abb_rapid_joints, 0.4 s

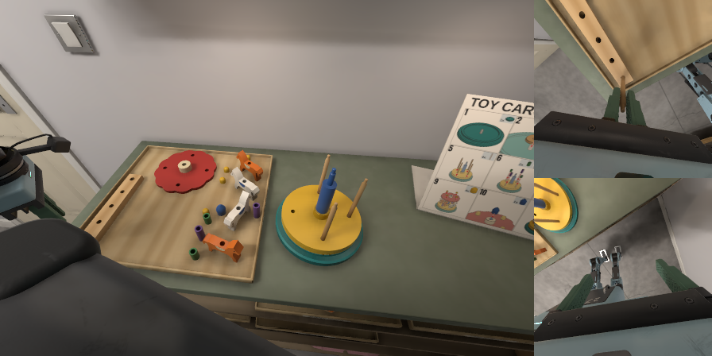R joints 143 55 -68 124 -48 115 -99, 300 -246 364, 0 0 -100, 0 -100 0, 110. L joints 112 117 -85 131 93 -92 -15, 238 520 122, 0 1 -100, -49 -87 0, 12. Torso joints 429. Base. Head 23 46. Camera 176 31 490, 64 27 -72, 39 -92 0
T_ROB_R: MoveAbsJ [142.9,55.4,-68.4,123.8,-47.7,114.9,-98.5], vmax, fine, tool0;
T_ROB_R: g_MoveTo 110.0;
T_ROB_L: MoveAbsJ [111.5,116.9,-84.8,130.5,92.5,-91.6,-15.5], vmax, fine, tool0;
T_ROB_L: g_MoveTo 12.3;
Set_torso [429.1];
Set_base [0.0,0.0,0.0];
Set_head [22.9,45.9];

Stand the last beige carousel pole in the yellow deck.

T_ROB_L: MoveAbsJ [111.6,117.0,-84.1,130.4,93.0,-92.2,-15.6], vmax, fine, tool0;
T_ROB_L: g_MoveTo 0.0;
